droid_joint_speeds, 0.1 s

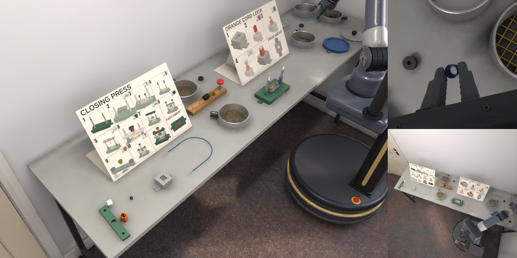R joints 43 46 68 17 45 141, 549 -391 85, 42 -11 -90, -24 -97 1, 19. Torso joints 436. Base. Camera -286 1557 1060, 49 -51 -71, -71 -70 0

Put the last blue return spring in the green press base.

[-0.21, -0.49, 0.54, -0.08, -0.02, -0.21, 0.86, 0.000, 0.000, 0.000, 0.00]
